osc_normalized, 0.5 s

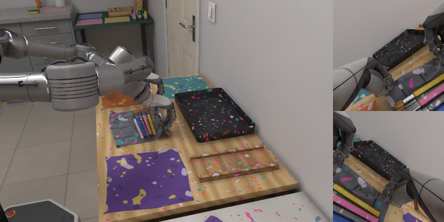R 694 -99 850, 6 1 -100, 100 0 6, 0, tips 19 51 132, 27 61 135, 5 58 134, -11 55 131. L 695 83 857, 6 -2 -100, -100 0 -6, 0, tips 18 -49 132, 26 -62 135, 7 -58 134, -11 -56 131. Base. Camera 524 -1008 1427, 17 85 -49, 97 -22 -4

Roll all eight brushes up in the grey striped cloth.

[-0.106, 0.001, 0.050, 0.000, -0.130, 0.012, 1.00, 0.000, 0.000, 0.000, 0.000, 0.000, 0.000, 0.000, 0.000, 0.000, 0.000, 0.000, 0.000, -0.145, 0.000, 0.082, -0.001, -0.130, -0.001, 1.00, 0.000, 0.000, 0.000, 0.000, 0.000, 0.000, 0.000, 0.000, 0.000, 0.000, 0.000, 0.000, 0.000, 0.000, 0.000]
